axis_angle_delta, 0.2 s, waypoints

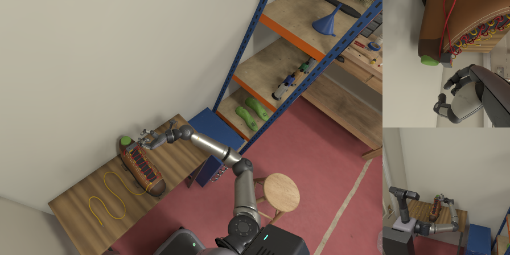R 612 -130 266, 75 58 33, -20 67 -71, 4, tips 14 27 90, 15 52 91, 6 37 62, -8 34 55. Base. Camera 251 88 1043, 27 -46 -84, -68 -71 17

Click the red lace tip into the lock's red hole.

position: -0.2 -1.6 -0.3; rotation: -0.65 -0.74 0.19 29.6; gripper: 0.4; thumb: 0.0 0.0 0.0; index: 0.0 0.0 0.0; middle: 0.0 0.0 0.0; ring: 0.0 0.0 0.0
base: 0.0 0.0 0.0
